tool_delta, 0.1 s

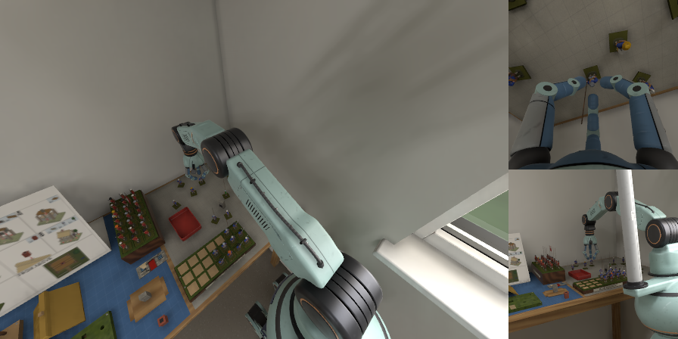R -279 637 576, 0 100 -1, -97 1 25, 26, tips 0 -21 146, 18 10 146, -18 10 146. Base. Head -41 46. Camera 698, 0 72 70, 100 0 0

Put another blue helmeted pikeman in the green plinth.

R500500520500500500499t500500500i500500500m500500500 B500500500
